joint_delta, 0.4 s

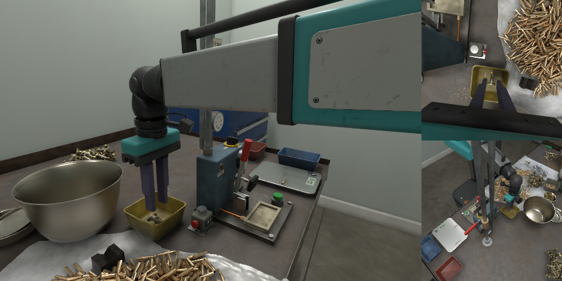R joints -78 84 185 0 -84 -12, 193 687 75, 0 0 -100, -100 0 0, 28. Torso joints 655. Camera -134 332 380, 80 51 -31, 54 -84 2

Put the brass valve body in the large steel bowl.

R500497500500504500503
